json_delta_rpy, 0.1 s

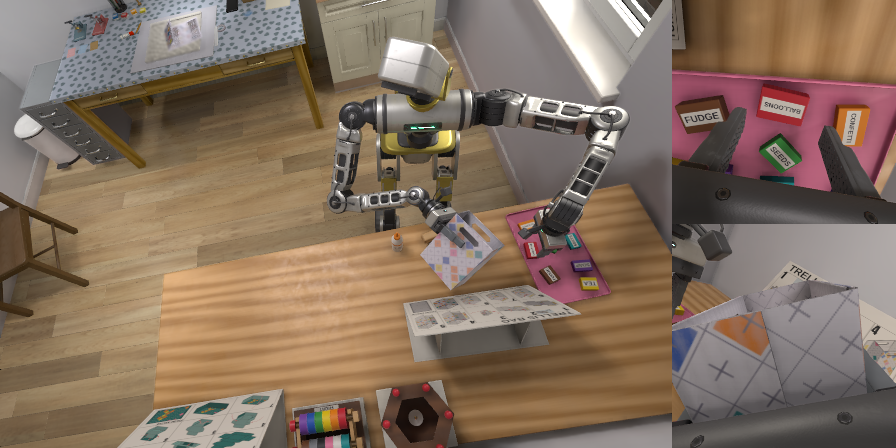R 462 123 158, 75 66 6, 46 -58 67, 80. L 433 346 71, -1 0 -100, -100 -10 1, 67. Base. Camera 894 -71 1178, -42 -17 -89, -7 98 -16

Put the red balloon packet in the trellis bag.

{"right": {"grip": 0.71}}
